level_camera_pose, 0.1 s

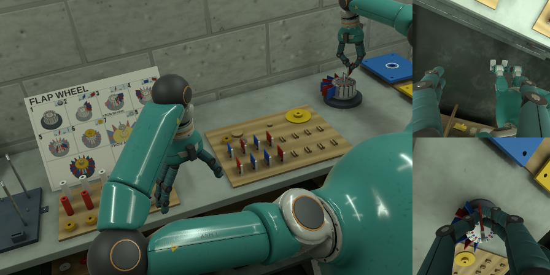R 445 663 1317, 8 100 -6, 76 -10 -64, 0, tips 0 -9 145, 12 6 146, -12 7 146. L -108 569 634, 0 100 0, 82 0 58, 126, tips 0 75 145, 12 -74 147, -12 -74 147. Base. Camera 777, -7 57 82, 99 13 0
R611666579508600494576490436000t500500500i500500500m500500500 L473642408500600500582500558126t500500500i500500500m500500500 B500500500

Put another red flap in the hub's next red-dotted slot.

R611667579t500509496i500492496m500494498
